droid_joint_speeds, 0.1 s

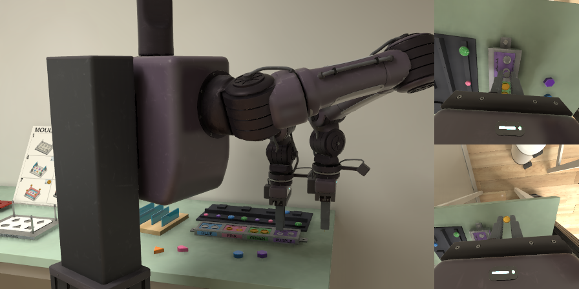R joints 113 47 -125 117 -67 5 44, 419 -208 97, 1 0 -100, -92 -38 0, 16. L joints 95 -1 -115 79 -66 10 104, 464 -52 44, 0 0 -100, -92 -38 0, 16. Torso joints 719. Base. Camera -591 -675 497, 77 62 -18, 62 -78 -1

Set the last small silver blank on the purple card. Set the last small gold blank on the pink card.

[0.00, 0.00, 0.00, 0.00, 0.00, 0.00, 0.00, 0.89, -0.04, -0.01, -0.01, -0.04, 0.01, -0.01, 0.02, 0.89, 0.000, 0.000, 0.000, 0.00]
